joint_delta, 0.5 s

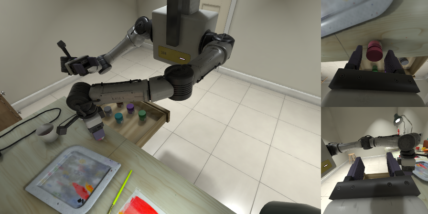R joints 39 38 -22 104 143 -56 118, 506 -165 307, -2 95 30, 100 2 1, 58. L joints 92 2 -93 51 94 -89 -148, 654 -3 142, -1 0 -100, -29 -96 0, 58. Torso joints 183. Base. Camera 839 443 661, -59 -42 -69, -58 82 0

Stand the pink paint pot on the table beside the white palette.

R499500500501500501500500 L549516535540517442527500 B500500500
